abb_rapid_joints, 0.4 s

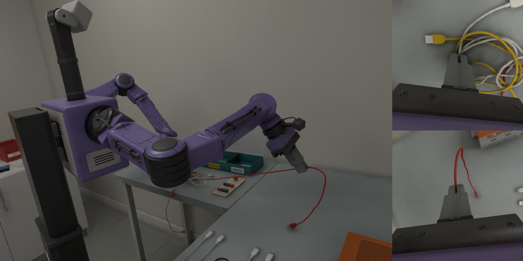R joints 137 101 51 104 26 101 58, 452 -621 224, 28 -42 -86, -96 -15 -24, 2. L joints 111 4 36 100 77 35 65, 481 24 21, 25 -11 -96, -38 -93 1, 3. Torso joints 761. Base. Camera -226 -1012 573, 59 76 -26, 76 -64 -12
T_ROB_R: MoveAbsJ [136.7,101.2,50.6,103.9,26.3,100.6,58.5], vmax, fine, tool0;
T_ROB_R: g_MoveTo 2.2;
T_ROB_L: MoveAbsJ [111.3,3.6,36.3,100.5,77.4,34.9,65.4], vmax, fine, tool0;
T_ROB_L: g_MoveTo 3.3;
Set_torso [761.1];
Set_base [0.0,0.0,0.0];

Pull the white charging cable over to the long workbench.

T_ROB_R: MoveAbsJ [136.7,102.0,63.1,106.5,19.5,118.2,44.8], vmax, fine, tool0;
T_ROB_R: g_MoveTo 0.0;
T_ROB_L: g_MoveTo 0.0;
Set_base [0.1,0.0,0.0];
